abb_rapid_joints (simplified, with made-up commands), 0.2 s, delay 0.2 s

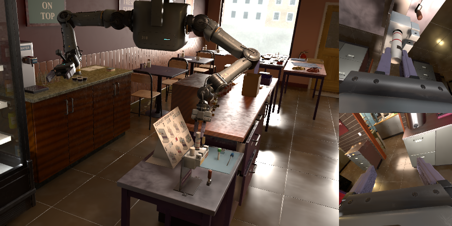R joints -8 90 -41 122 37 -17 -98, 497 -399 502, 96 14 -24, 9 -97 -22, 94. L joints 25 64 -59 108 -41 -38 100, 432 327 272, 38 -3 -92, 8 100 0, 23. Torso joints 745. Base. Camera 1877 451 860, -93 -18 -32, -21 98 6
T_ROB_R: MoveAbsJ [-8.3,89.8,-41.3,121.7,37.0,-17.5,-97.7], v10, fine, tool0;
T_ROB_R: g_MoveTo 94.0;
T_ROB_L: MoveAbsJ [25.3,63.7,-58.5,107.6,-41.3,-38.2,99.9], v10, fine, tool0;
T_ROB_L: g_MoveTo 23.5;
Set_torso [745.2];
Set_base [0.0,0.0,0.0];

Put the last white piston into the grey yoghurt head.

T_ROB_R: MoveAbsJ [-8.4,89.9,-41.3,121.7,37.1,-17.5,-97.6], v10, fine, tool0;
T_ROB_L: MoveAbsJ [24.1,62.6,-59.4,105.4,-38.1,-38.0,97.2], v50, fine, tool0;
T_ROB_L: g_MoveTo 0.0;
